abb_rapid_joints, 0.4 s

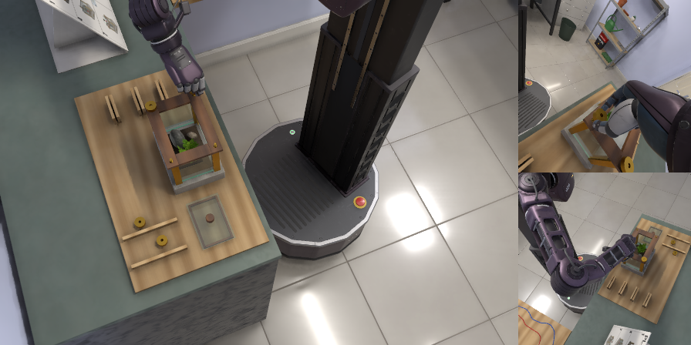R joints 76 57 -111 114 98 -34 -48, 362 -117 1054, 0 0 -100, -2 100 0, 11, tips 13 24 104, 13 56 105, 6 38 52, -8 35 47, -19 35 43. Torso joints 900. Base. Camera 697 476 2066, -28 -31 -91, -77 64 2
MoveAbsJ [75.9,57.1,-110.8,114.3,97.5,-34.3,-47.8], vmax, fine, tool0;
g_MoveTo 10.5;
Set_thumb [12.7,24.1,104.0];
Set_index [12.6,56.2,105.2];
Set_middle [5.6,38.3,52.4];
Set_ring [-8.2,35.2,47.0];
Set_little [-18.5,34.9,42.8];
Set_torso [900.3];
Set_base [0.0,0.0,0.0];

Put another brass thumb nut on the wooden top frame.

MoveAbsJ [76.3,57.6,-113.2,115.3,92.6,-30.3,-40.2], vmax, fine, tool0;
g_MoveTo 0.0;
Set_thumb [12.7,31.9,102.2];
Set_index [13.8,47.9,103.1];
Set_middle [5.6,38.3,52.3];
Set_ring [-8.3,34.4,47.5];
Set_little [-18.3,34.9,42.8];
Set_torso [901.5];
Set_base [-0.3,-0.1,0.0];
